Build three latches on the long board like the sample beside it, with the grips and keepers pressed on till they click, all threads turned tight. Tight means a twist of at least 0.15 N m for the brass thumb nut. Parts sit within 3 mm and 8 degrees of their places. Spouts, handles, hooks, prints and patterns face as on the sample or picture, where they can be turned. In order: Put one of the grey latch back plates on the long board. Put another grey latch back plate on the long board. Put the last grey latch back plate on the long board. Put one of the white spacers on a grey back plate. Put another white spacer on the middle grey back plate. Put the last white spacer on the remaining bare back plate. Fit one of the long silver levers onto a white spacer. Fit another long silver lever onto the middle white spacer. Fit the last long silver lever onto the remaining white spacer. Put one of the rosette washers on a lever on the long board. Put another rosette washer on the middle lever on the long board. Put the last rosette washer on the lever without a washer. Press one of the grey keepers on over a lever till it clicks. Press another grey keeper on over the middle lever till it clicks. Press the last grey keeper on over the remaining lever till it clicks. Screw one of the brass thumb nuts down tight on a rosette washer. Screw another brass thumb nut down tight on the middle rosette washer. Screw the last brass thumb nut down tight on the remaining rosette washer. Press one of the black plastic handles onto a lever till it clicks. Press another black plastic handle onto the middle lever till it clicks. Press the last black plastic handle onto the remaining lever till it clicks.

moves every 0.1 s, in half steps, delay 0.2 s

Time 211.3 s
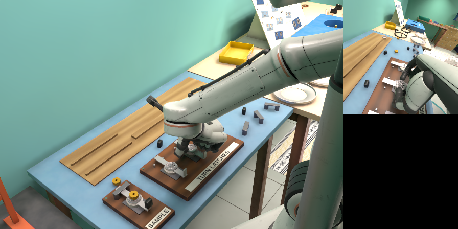C535 R510676453477594523571500570016t525540654i525590657m509564588r486561580l469560572e583559377

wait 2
R502500500
hold
R502502500
R500504502
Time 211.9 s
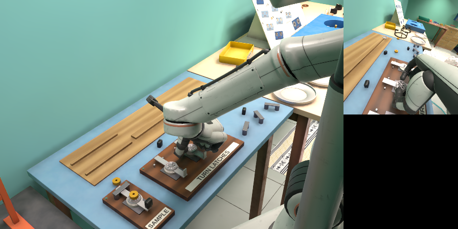C535 R510676453477595523571500570016t525540654i525590657m509564588r486561580l469560572e583559377

R500504502
R502502500
R502502500
hold
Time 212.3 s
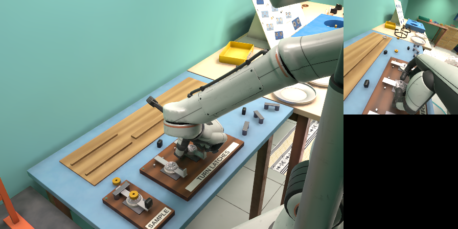C535 R510677453477595523571500570016t525540654i525590657m509564588r486561580l469560572e582559377

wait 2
R500498500t500503499i500497499
Rt501500500i500499500
Rt500499500i500501500
Rt500498500i500502500
